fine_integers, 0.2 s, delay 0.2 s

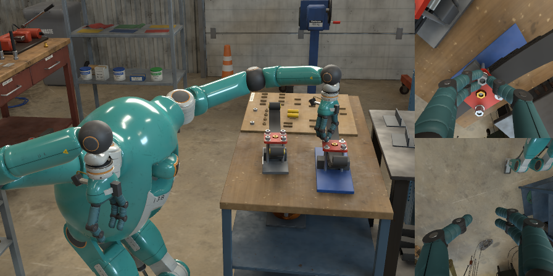R 267 -460 233, 0 0 -100, 0 100 0, 40, tips 0 -29 145, 12 28 146, -12 28 146. L 566 467 126, 0 0 -100, 46 89 0, 6, tips 0 12 145, 12 -10 147, -12 -12 146. Base. Camera 896 -1214 886, -40 82 -41, 91 42 -4
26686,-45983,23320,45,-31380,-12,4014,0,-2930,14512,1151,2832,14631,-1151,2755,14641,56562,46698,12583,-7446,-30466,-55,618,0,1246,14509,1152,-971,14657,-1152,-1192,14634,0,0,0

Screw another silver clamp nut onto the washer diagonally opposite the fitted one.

26665,-45993,23328,43,-31383,-14,4078,0,-2934,14506,1152,2842,14624,-1151,2732,14648,56669,46541,12564,-19747,-24382,-37,0,0,-105,13853,1152,122,14191,-1151,-32,14168,-3,4,0
